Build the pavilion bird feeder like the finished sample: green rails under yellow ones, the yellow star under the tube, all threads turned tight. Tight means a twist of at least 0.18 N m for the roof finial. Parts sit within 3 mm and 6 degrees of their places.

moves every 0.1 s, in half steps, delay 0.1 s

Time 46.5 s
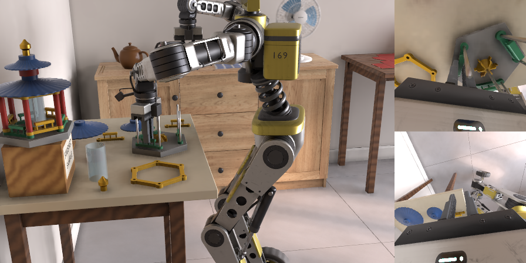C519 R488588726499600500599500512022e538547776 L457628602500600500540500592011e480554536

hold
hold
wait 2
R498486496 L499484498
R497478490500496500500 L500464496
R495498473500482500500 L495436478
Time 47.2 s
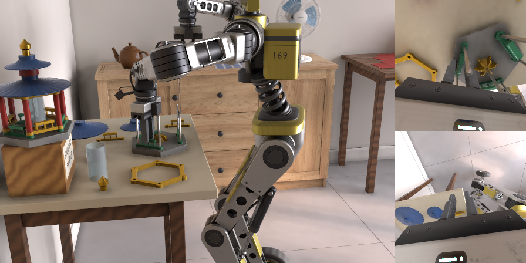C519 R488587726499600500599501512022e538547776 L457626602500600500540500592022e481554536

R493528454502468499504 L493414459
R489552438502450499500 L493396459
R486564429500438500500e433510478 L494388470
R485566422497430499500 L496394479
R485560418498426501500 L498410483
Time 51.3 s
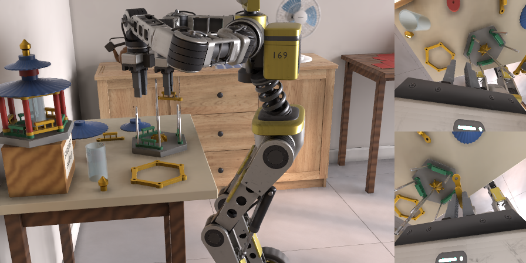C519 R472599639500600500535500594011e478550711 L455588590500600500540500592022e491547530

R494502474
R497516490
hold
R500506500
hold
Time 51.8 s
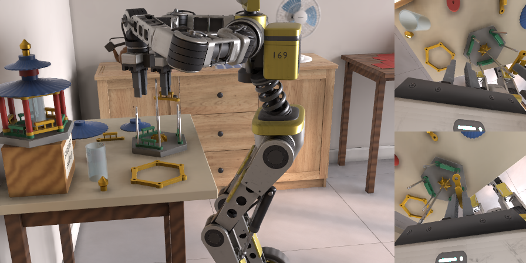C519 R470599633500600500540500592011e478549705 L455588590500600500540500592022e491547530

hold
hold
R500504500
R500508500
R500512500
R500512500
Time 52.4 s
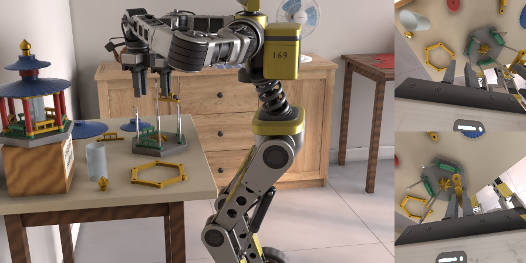C519 R470600633500600500539500592011e478550705 L455588590500600500540500592022e491547530

R500512500
R500512500
R500512500
hold
R500502500
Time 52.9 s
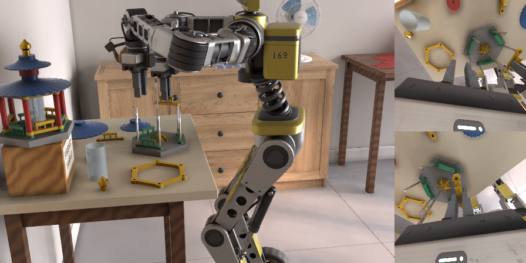C519 R470603633500600500539500592011e477551705 L455588590500600500540500592022e491547530

hold
hold
R500512500
R500530500
R500556500
R500574500
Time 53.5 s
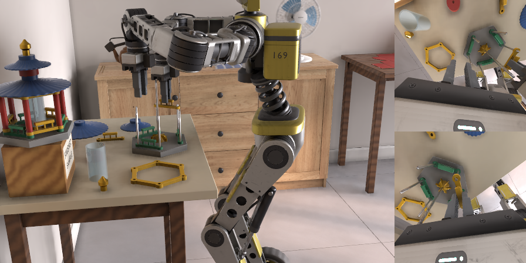C519 R470607633500600500539500592011e477553705 L455588590500600500540500592022e491547530

R500578500
R500570500
R500550500
R500530500
R500516500
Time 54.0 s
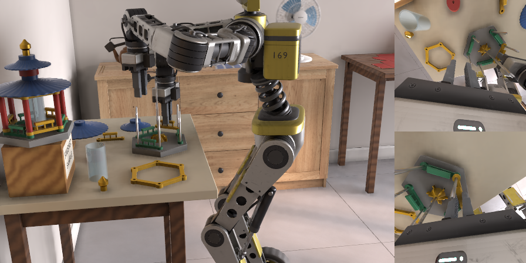C519 R470625633500600500539500592011e478562704 L455588590500600500540500592022e491547530

R500508500500500500511
hold
hold
hold
hold
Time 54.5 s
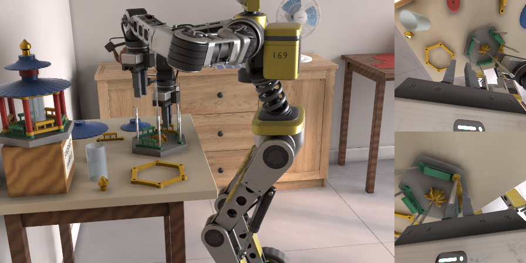C519 R470627633500600500539500592011e478563704 L455588590500600500540500592022e491547530

hold
hold
hold
R500486500
R500468504
R504450525500502500500
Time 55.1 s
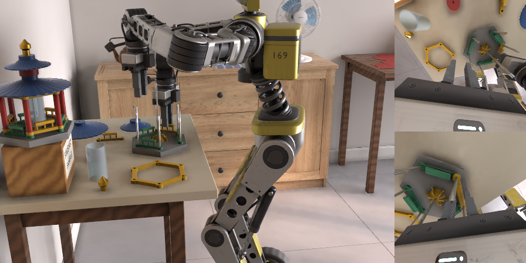C519 R470625633500600500539500592022e478563704 L455588590500600500540500592022e491547530

R509444549
R510460582500504500500
R511484609500506500500
R506500622501506497500
R500506623501506497500
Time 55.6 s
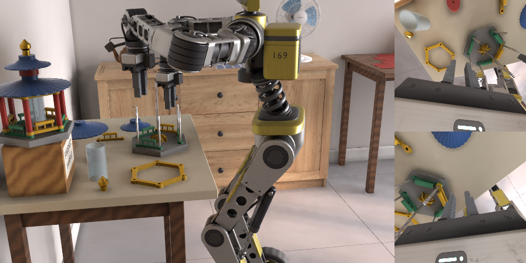C519 R473615653499600499543501590022e480557722 L455588590500600500540500592022e491547530

R488506623502508499500
R478500621502508499500
R465488617502508499500
R455476610500508500500
R450464604500506500500
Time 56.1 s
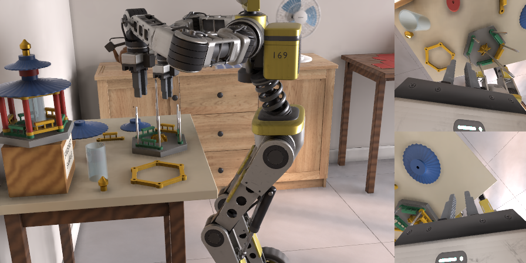C519 R467614685500600500549500587022e494555750 L455588590500600500540500592022e491547530

R450458600502504499500
R459462588
R471470575500502500500
R482480554
R492490533
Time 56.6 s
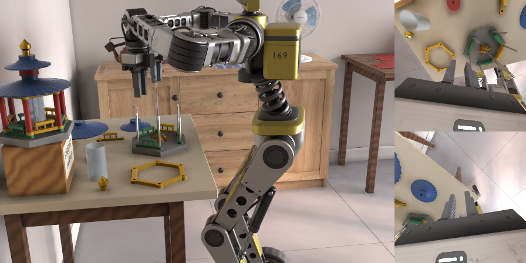C519 R456605709500600499552501586022e505551761 L455588590500600500540500592022e491547530

R497496515
hold
hold
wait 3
R499502498
hold
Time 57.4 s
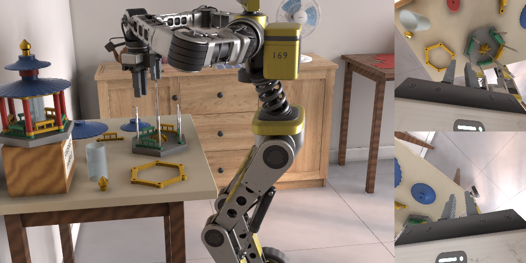C519 R456604712500600499552500586022e507551763 L455588590500600500540500592022e491547530

hold
hold
B500500503
B501500511
B503500524
R499500498 L501500497 B506500536
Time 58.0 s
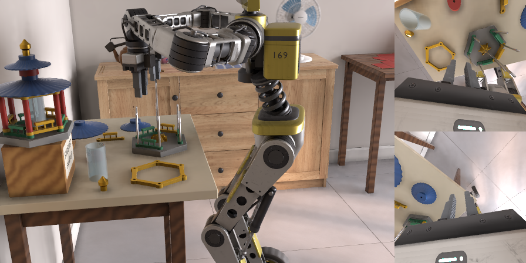C519 R454604711500600499551500586022e505551762 L455588589500600500539500592022e493547529

B508500547
R499500498 B509501557
B510501565
B511501571
B512500574
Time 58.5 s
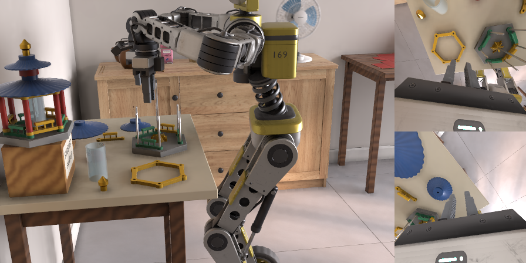C519 R440604692500600500534500594022e480551752 L464588573500600500521500598022e512547521

R500500500 B512500576
L502500499 B512501576
B512501573
B511501569
R500500500 L498500501 B509501562
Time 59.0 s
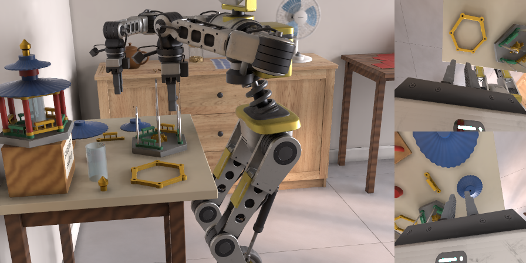C519 R425604659501600500506500600022e447551728 L482588551500600500493500600022e543547515

B508501554
B507500544
R499500503 B505500532
B503500520
hold
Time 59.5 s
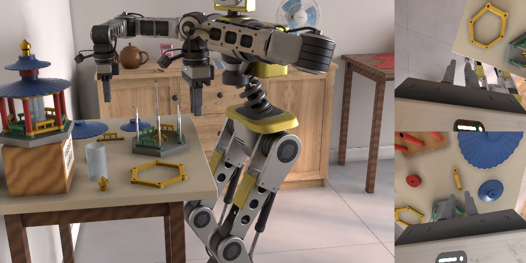C519 R421604636501600500487500599022e429551708 L497588541500600500474500597022e563547517

R501500502 L498500501
hold
hold
L500500500
hold
hold
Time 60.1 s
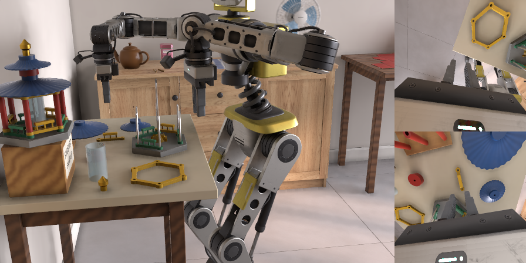C519 R421604635500600500486500599022e428551707 L497588540500600500473500596022e564547517

hold
R500504500500500500504
R498540501
R498578501
R498594501
R498586501
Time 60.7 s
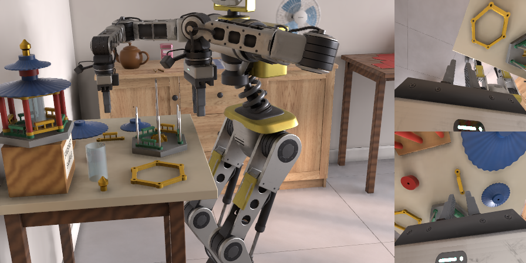C519 R420615635501600500486500599026e428555707 L497588540500600500473500596022e564547517

R500564500501500502500
R500538500
R500518500
hold
hold
